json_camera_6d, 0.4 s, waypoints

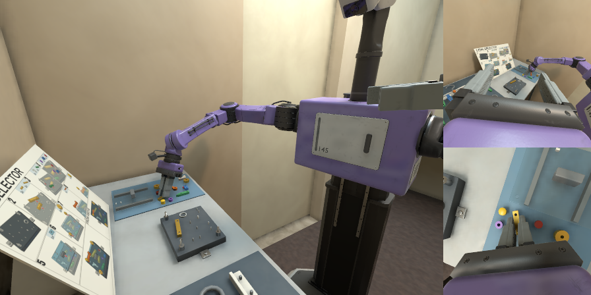R -222 178 805, -21 97 -9, -85 -14 51, 11. L 232 -73 301, -89 -3 46, 45 -25 86, 94. Base. Camera 429, -2 -95 -31
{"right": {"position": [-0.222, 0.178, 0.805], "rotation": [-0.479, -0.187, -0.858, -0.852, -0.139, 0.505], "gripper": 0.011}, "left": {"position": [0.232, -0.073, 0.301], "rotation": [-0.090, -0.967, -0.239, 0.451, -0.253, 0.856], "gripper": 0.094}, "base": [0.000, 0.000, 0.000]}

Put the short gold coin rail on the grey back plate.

{"right": {"position": [-0.222, 0.161, 0.799], "rotation": [-0.485, -0.187, -0.854, -0.847, -0.141, 0.512], "gripper": 0.000}, "left": {"position": [0.232, -0.073, 0.301], "rotation": [-0.090, -0.967, -0.239, 0.451, -0.253, 0.856], "gripper": 0.094}, "base": [0.000, 0.000, 0.000]}
